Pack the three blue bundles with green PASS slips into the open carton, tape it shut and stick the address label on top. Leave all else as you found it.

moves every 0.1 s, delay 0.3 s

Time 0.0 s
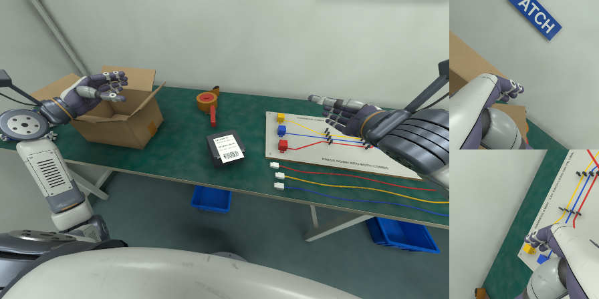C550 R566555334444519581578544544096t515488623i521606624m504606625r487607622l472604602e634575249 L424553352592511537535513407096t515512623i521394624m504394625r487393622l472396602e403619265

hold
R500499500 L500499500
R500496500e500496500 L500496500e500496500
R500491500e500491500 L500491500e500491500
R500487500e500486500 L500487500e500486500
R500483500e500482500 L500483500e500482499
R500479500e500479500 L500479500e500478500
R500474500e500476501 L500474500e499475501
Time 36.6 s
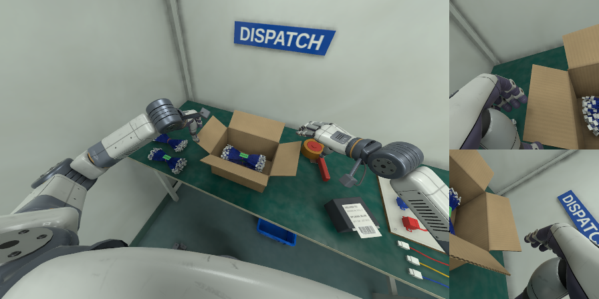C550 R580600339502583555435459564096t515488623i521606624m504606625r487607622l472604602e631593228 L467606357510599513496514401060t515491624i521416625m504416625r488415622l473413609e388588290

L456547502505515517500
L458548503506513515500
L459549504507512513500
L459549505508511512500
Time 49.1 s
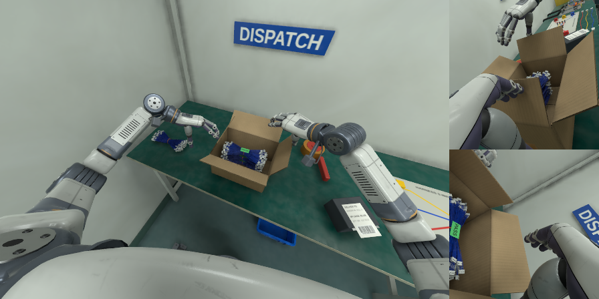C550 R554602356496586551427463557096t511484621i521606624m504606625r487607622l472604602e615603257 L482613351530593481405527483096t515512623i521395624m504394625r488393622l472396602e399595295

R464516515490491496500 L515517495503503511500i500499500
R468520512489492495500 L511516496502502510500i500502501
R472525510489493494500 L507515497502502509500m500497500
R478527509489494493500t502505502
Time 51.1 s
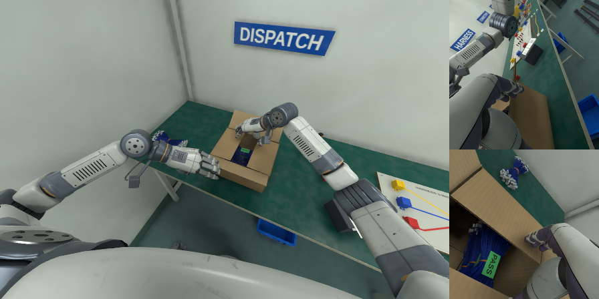C550 R528623365508598518412499547096t515490624i521605624m504606625r487607622l472604602e592597284 L480617311530592524406523527096t515512623i521394624m504394625r488393622l472396602e375587268

Ri501501500 L515482529497493497500
Rt500499500 L516486530496491498500r498500500
L517491531495489498500
L519496535495488500500
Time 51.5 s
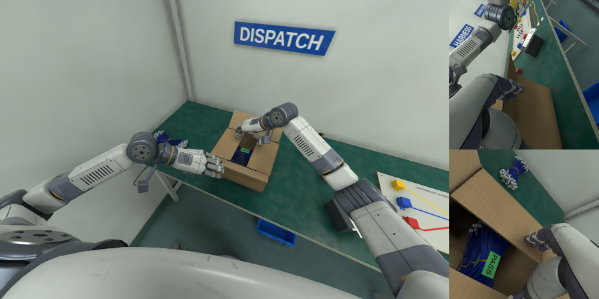C550 R528623365508598518412499547096t515490623i521605624m504606625r487607622l472604602e592597284 L485614318529591528405524522096t515512623i521394624m504394625r489393622l472396602e380592273

Rt501499499 L521499538494488502500r497500500
Ri501502499 L521502537493488504500
L519506532492488506500
Rt500499499 L515510525491488507500r497500500
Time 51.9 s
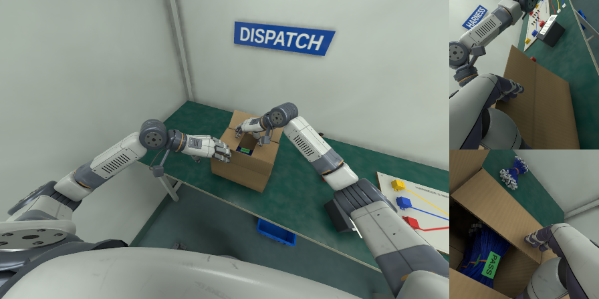C550 R528623365508598518412499547096t515489623i521605624m504606625r487607622l472604602e592597284 L491611331526593526403525506096t515512623i521394624m504394625r489393622l472396602e390598283

Rt499499500 L512514519491489508500
Rt502499500i501504499 L510517514491490508500r496500500
Rt500499500 L508517510491491508500
Rt503499500 L506517507491492507500
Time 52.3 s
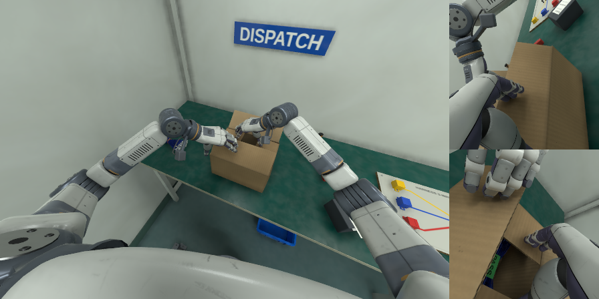C550 R528623365508598518412499547096t515488622i521604625m504606625r487607622l472604602e592597284 L497614341515597517402517489096t515512623i521394624m504394625r489393621l472396602e401600293

Ri500502499 L504515504491493506500
Ri499500500 L502512502494496505500r501500500
Rt504499499i499499500 Lm499500501r502500500
Ri500498501 Lr502500500
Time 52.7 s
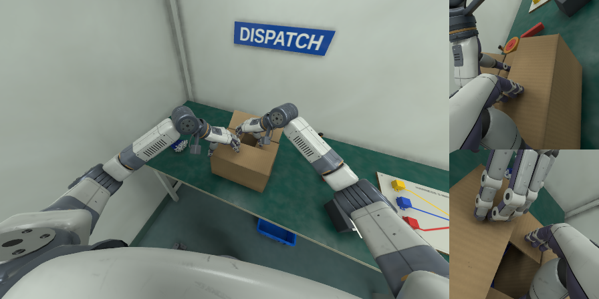C550 R528624365508598517412499547096t516488623i522608623m504606625r487607622l472604602e592597283 L500620343505600507403507478096t515512623i521394624m505394625r485393622l472396602e408601297

Ri500498501
Rt500500501
Rt498501501
Rt497501501 Lm499501501
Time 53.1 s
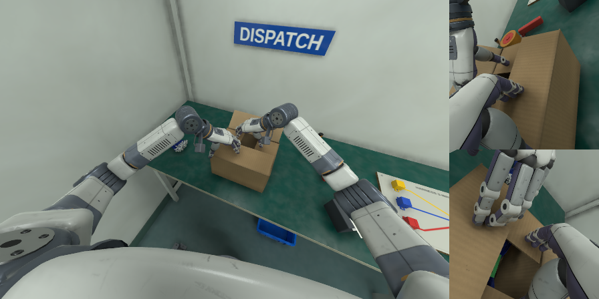C550 R528624365508598517412499547096t520487622i521607624m504606625r487607622l472604602e592597283 L500621343503600505403504476096t515512623i521394624m504393625r487393621l472396602e409601298

R500501502t496501500
Rt495501500
hold
R500501501
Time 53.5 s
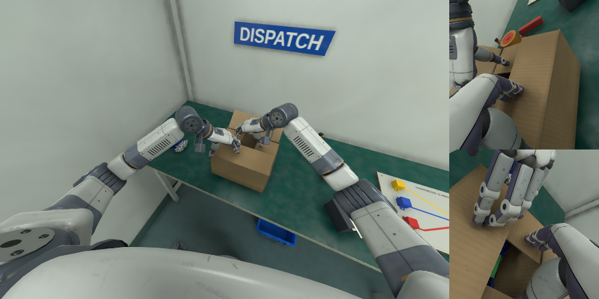C550 R528624365508598517412499547096t517487623i521606624m504606625r487607622l472604602e592597283 L500621343503600505403504476096t515512623i521394624m504393625r487393621l472396602e409601298

Rt500501500
Rt501500500
R500496501t501517502i500488501m500488500r500488500l500491504 Lm498501500
R500488501t501518502
R503475499i500487500m500488500r500489500l500493503 L498497500
R509463496t500511500i500489500m500488500r500489500l501493503 L497486499499500500500
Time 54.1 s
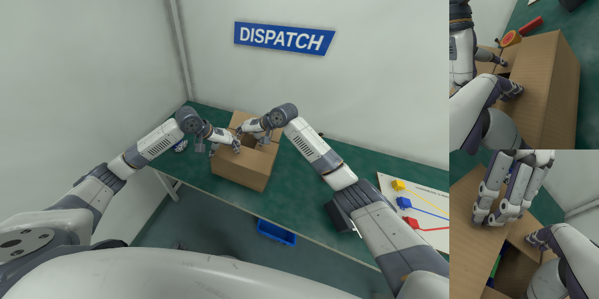C550 R528624365508598517412499547096t514488623i521605624m504606625r487606622l472604602e592597284 L500621343503600505403504476096t515512623i521394624m504393626r487393621l472396602e409601298

R520467492501505503500t500504500i500488500m500488500r500488500l501487503 L496471499
R532484486503515508500t500505500i500495500m500489500r500489500 L495458499
R541502483504523513500t500504500i500495500m500495500r500495500 L501456510497494499500m500501500
R546508483505526516500t500503500m500497500r500497500 L512463530492485496500m501500500
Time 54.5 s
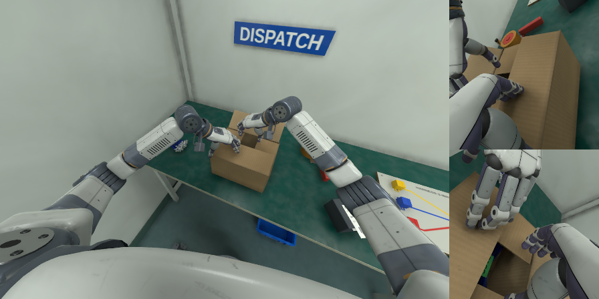C550 R530613364508598518412499547065t515508625i521587625m504589625r488589622l472593608e595593284 L499618343503600505403504476096t515512623i521394624m503394625r487393621l472396602e408599299

R547507486505526517500t500498500i500499500m500499500 L522476546488477493500
R548508489505526516500t501513498i500493499m500495499 L527485553486473492500m501499500
R548508492505526516500t500502500i500499500m500499500 L529491553486471493500
R549508494504526516500t500511499i500494500m500497500 L530495553486471494500
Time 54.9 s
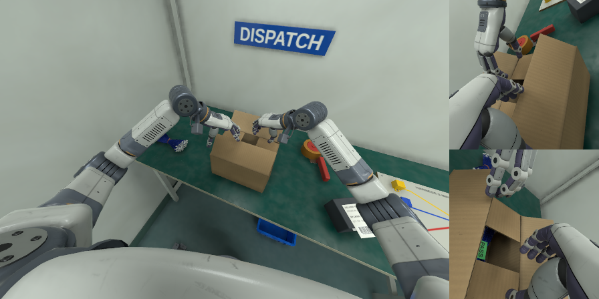C550 R545612359497597523431481570054t515512625i521581625m504581625r488581622l473583609e608602267 L501602350507600499407506464096t515512623i521394624m503395625r487393621l472396602e415594307

R550509495504526517500t499495500i500503500m500502500e505518456 L531500554487471494500
R551511497504526516500i500503500m500502500e499519460 L531505556488471493500
R551515499504526516500 L529512555488470493500
R550516500504526515500 L525518551488471493500
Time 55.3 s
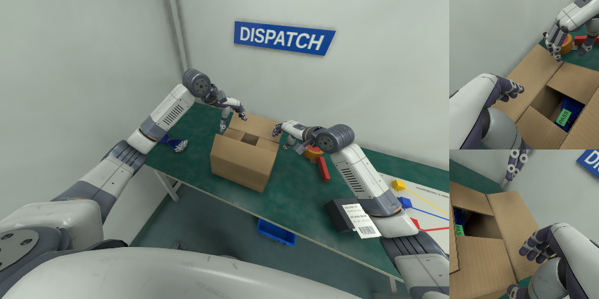C550 R564615356485594531465465587043t515519624i521576625m504578625r488581622l473583609e614608249 L512599369519597484427503432096t515512623i521394624m504394626r487393621l472396602e431590315

R549519500504527515500 L520527539488472494500
R549521501505527515500 L515535525489473495500
R548524501505527514500 L506529507491480497500
R546525500505527514500 L496509492494491499500
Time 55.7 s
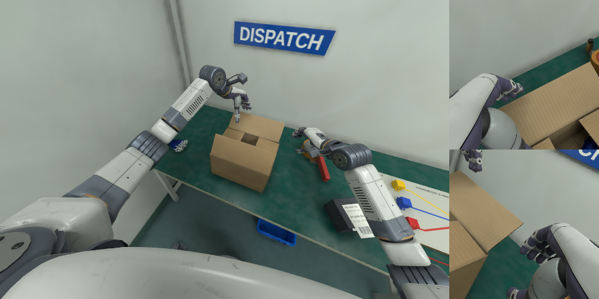C550 R583620356478587543505457590052t514514624i521580625m504580625r488581622l473583609e610616236 L523603389535591478458494409096t515512623i521394624m504394626r487393621l472396602e447586318

R544527499504528514500 L489489481495501501500
R542527498504527514500 L484479476495506502500
R540527498504527514500 L481481472494509502500
R538526497504527515500 L479485468496511501500
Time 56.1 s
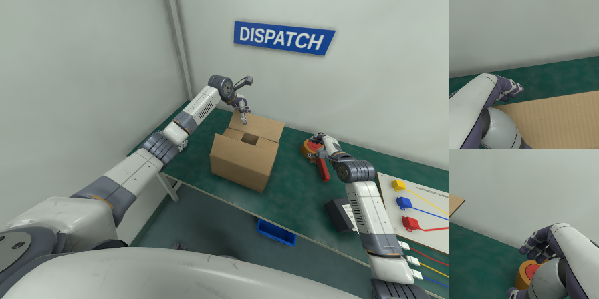C550 R602629356479580556545457578052t514514624i521580625m504580625r488581622l473583609e597625230 L525610391543587476478485404096t515512623i521394624m504394626r487393621l472395602e448589317

R534525496503527516500e460511516 L478491465498511501500l498502502
R533523495502527516500e472506516 L477497463500509500500l497503502
R525516496502521513500e484502513 L480502465501506499500l496504503e469516487
R513508499501512507500e492500509 L483507468502502498500l496504503
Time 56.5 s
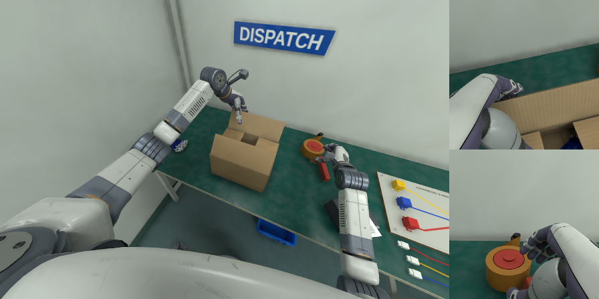C550 R618639356485573567577466554052t514514624i521580625m504580625r488581622l473583609e580632234 L518602380538587467466480408096t515512623i521394624m504394626r487393621l474393601e439590316

Re497500504 L486513472505500496500
L487522475509500495500l497503502
L488524481515500492500
L489521489523500489500
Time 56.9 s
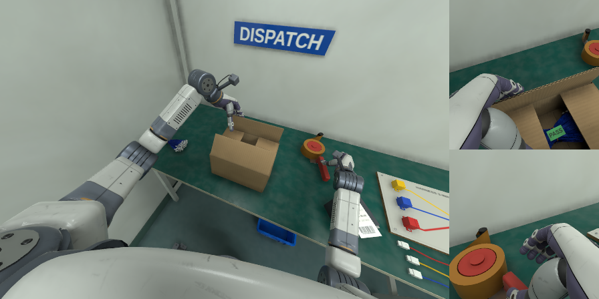C550 R627644354491570571592478533052t514514624i521580625m504580625r488581622l473583609e576632237 L512602367536588468460484410096t515512623i521394624m504394626r487393621l472396602e428597310

L490515495522500489500r500502501l499500500
L493509498513500493500l499500500
L497504500l500500499
hold
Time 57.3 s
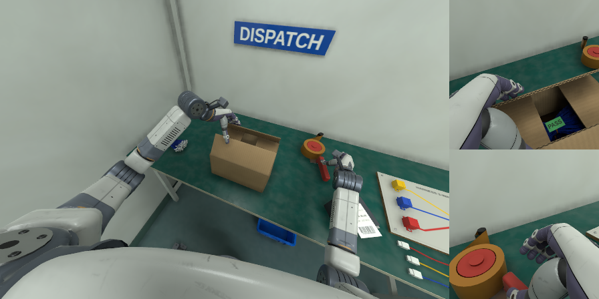C550 R626644355491570571592477533052t514514624i521580625m504580625r488581622l473583609e576632237 L508610362546588489459510409096t515513623i521394624m504393625r488392621l470397603e417608296

hold
Ll500499499
Lt498499500
Lt497499500
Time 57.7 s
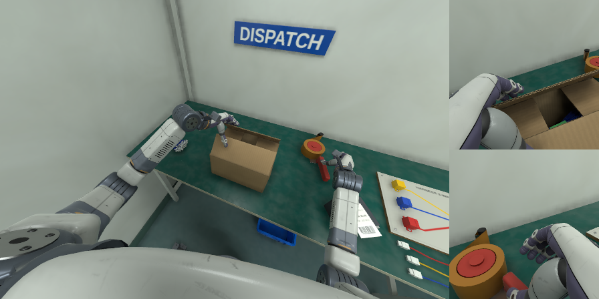C550 R626644355492570571591477533052t514514624i521580625m504580625r488581622l473583609e576632237 L507611362549587495459518410096t516513623i521394624m504393625r488394622l472398603e415609294

R500499499 Ll499498499
Lt497498501l499497498
Ll499497498
hold
hold
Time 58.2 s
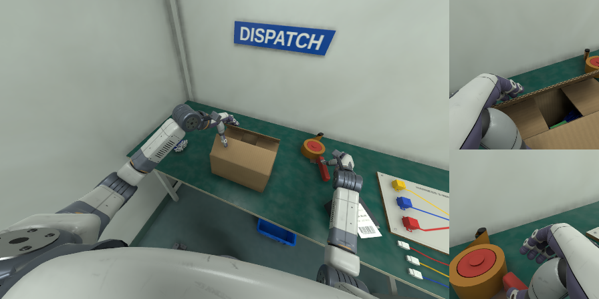C550 R626644354492570571591477533052t514514624i521580625m504580625r488581622l473583609e576632237 L507611362550587495460518410096t516513623i521394624m504393625r488393622l472396603e415609294

R499508503e504499499 L500504500t499499500i500512501m500512500r500512500l499501501
R499515505e509498498 L500506500l500501501
R499522507e511497498 L500507500i500513500m500505500r500498500
R499523507e510497500 L500508500i500511500m500495500
R499522506 L499509499t499488503i499502500m500502500r500501500l500501500
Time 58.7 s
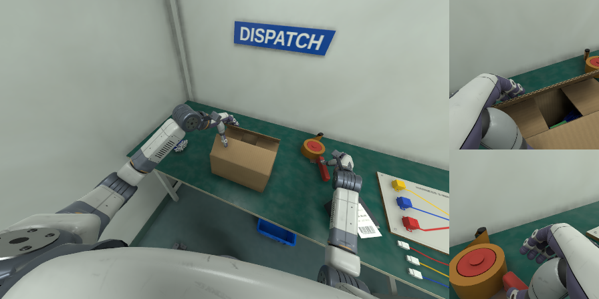C550 R626647355492570571591477533052t514514624i521580625m504580625r488581622l473583609e578632236 L507611362550587495460518410095t516513623i521405626m504401625r488399622l472397603e415609294

R499520506 L499510499t499486503i499502501r499500500
R499515505 L500509500i499502501l499501501
R499511504 L500508501r500501500l499502501
L500506501500500501500r501500500
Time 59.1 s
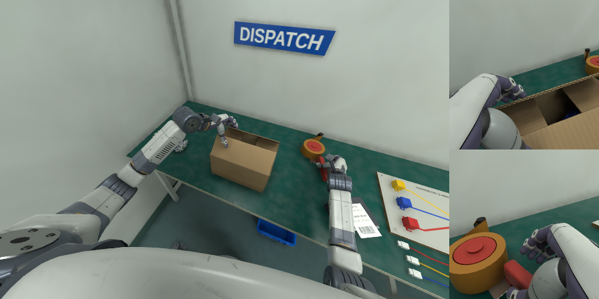C550 R626655358492570571591477533052t514514624i521580625m504580625r488581622l473583609e579631237 L507613362550586495460518410088t516507624i522407625m504401625r488397622l473401605e415610293

R500503501 Ll500499500
Lt499495501r500501500
Lr499500500
Ll500501501
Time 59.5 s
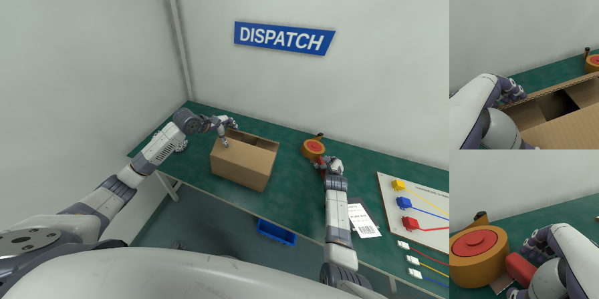C550 R626658359492570571591477533052t514514624i521580625m504580625r488581622l473583609e578631239 L507614362550587496460519410084t516504625i521408626m505402625r488395622l472401605e415610293

Lr500501500
Lr501500500
R501501501 Ll500499499
hold
Ll500497498
R500501501 Lr499500500l500506503
hold
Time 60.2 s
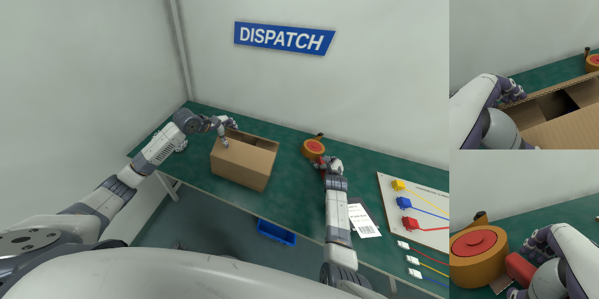C550 R626658359492570571591477533052t514514624i521580625m504580625r488581622l473583609e578631239 L507614362550587495460519410084t516503625i521408626m505402625r488396622l472402605e415610293

hold
Rt513514501i500490501m500490501r500488500l499486501 Lt499495501i499503500m499502500l500499499
Rt512520501i502490501m499489500r498487499l499485501 Ll499500500
Rt510533492i502483497m500484495r499484496l499485500 Ll500498499
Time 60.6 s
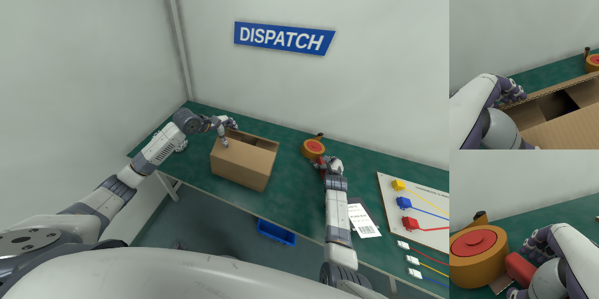C550 R626658359492570571591477533052t514514624i521580625m504580625r488581622l473583609e578631239 L507614362550587495459519410083t516503625i521408626m505402625r487396622l472405607e415610293

Rt505536486i501484496m501484494r500485495l501486498 Lm500502500l500504502
Rt503536481i499484495m501485493r502485494l503486497 Li500502500
Rt502534478i499484495m501486492r502486493l503487496 Ll500498499
Rt500534478i499484496r502487492l504487495 Ll500501500
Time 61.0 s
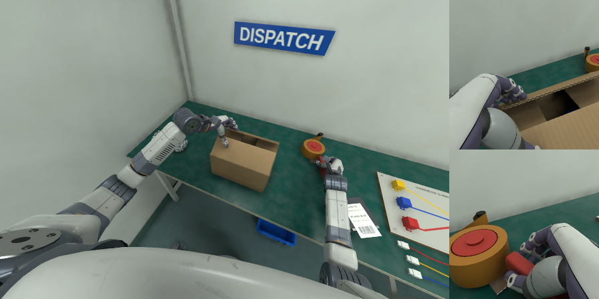C550 R626658359492570571591477533016t527536623i524571625m504563622r486562618l472564610e578631239 L507614362550587495459518410083t516503625i521409626m504403625r487396622l472404607e415610293

Rt501532479r502488491l504488494
R500499501500499501500t500530481i499482495r502488491l505489493
R500500501t499529482m500487493r502489491l505490493 Lt499494500l499502501
Rt497528483m500490495l505490492 Ll499502501
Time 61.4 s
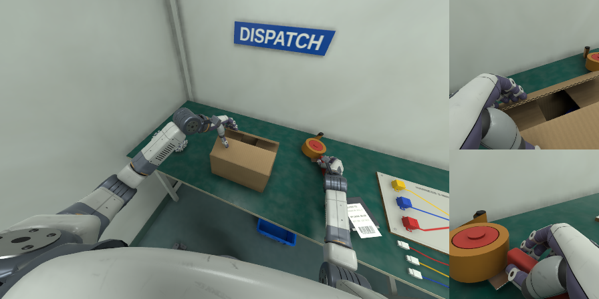C550 R626658359492570571591477533012t531540620i524573625m505561621r488548611l477547604e578631239 L507614362549587495459518410082t516503625i521409626m505403625r487396622l473406607e415610293

Li500502500m499502500
Li500503500l500501500
R501497500t497528483l502495493 L501505501t499493501m500503500
R500492500t495528484l502493491 L501506501
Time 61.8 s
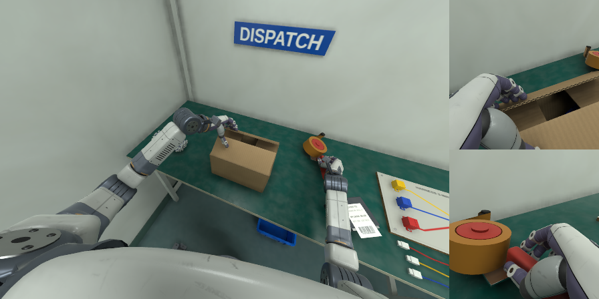C550 R626658359491570571591477534009t535541619i524572625m505557619r489542606l482535595e579631238 L507614362549587495459518410081t516502625i521410626m504404625r487396622l473406608e415610293

R500482500t494528484l503492490 L501509500i499503500m500503500l499502501
R500472500t491527485m500494496r500497497l502493490 L500511500
R498466500498497496500t489527485m500493496r500497497l503494490 L500513500t499494500
R490468499496490490500t488527485r499495495 L500514500t499494500m499502500
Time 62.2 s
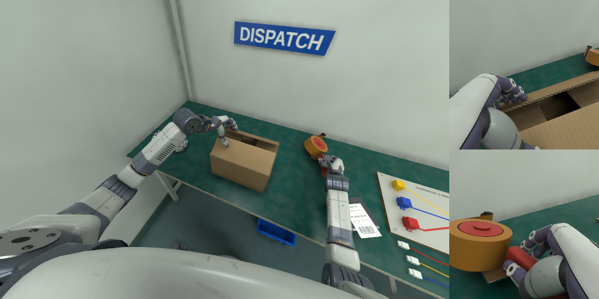C550 R626655359491570571591477534008t537541618i524572625m505555618r490538603l482531590e580631238 L507615362549587496459518410077t516501625i521412626m505406625r487396622l474408608e415610293

R485474499494483484500 L501515500i500502500
R483479498494480482500t492527485l502498496 L501516500t499495500i500502500m499503500
R486480499494480482500t490527485r499497496l502498495 L501516500
R488481499495480482500t488527485r499496495l502498494 L501516500
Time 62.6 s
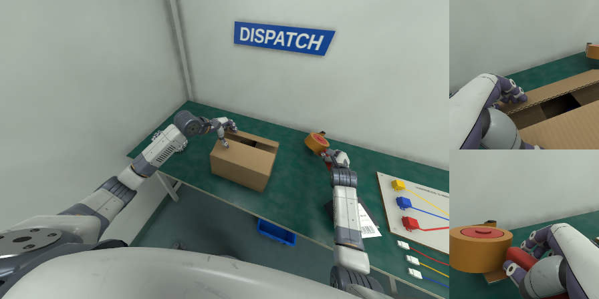C550 R623644358491575566584470546007t537541618i523572625m505554617r489534599l484526582e587629235 L507617362549587496460519411073t516498625i521414626m505406625r487396622l473409608e415611292

R490482500495479482500t487527485r498496495l502498494e547474490 L501516500
R491482501495479482500l502498494e547470493 L501515501
R493483501495479482500r499498497l503498494e545466495 L501514501t499494500i500503500m499504501
R493483500496479482500e541465498 L501512500t499493500i500504500m499504501
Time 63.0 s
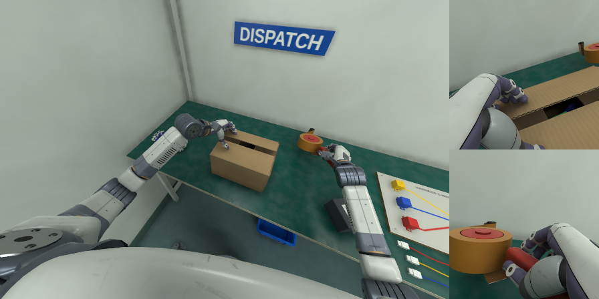C550 R618637357494582557559456568007t537541619i523572625m505554616r488531595l484525581e603622231 L507620362550587496460519411070t516496625i521415626m505408624r487396622l473409609e415612291

R494485500496479482500e539462499 L501513500t499491500i500504500m499505501r500501500
R493485500496480483500e535461501 Lt498489500i500504500m499506501
R494485500496480483500 Lt498489499i500505499m499508500l500501500
R493486499496480483500 Lt498488499i500506499m499508500r500501500
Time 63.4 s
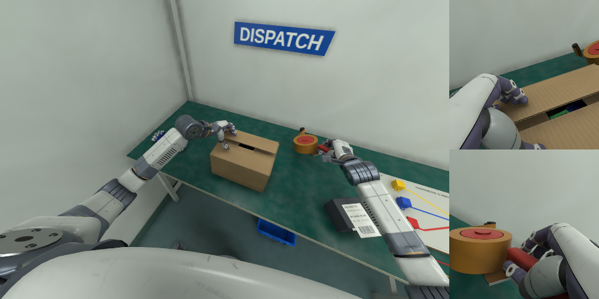C550 R615631357501586550525451584007t537541619i523572625m505554616r487530594l483525580e620608230 L507621362550587496459519411065t518493625i521419626m505409625r487396622l472409609e415612291

R493486498496479482500 Lt497487499i500506500m500510500
R492485498496479482500 Lt497488499i500506500m500511500r500502500l500502501
R492484497496479482500 Lt497488498i500507499m500512499
R492485496496480483500 Lt497489498i500508499m499513499r500502500
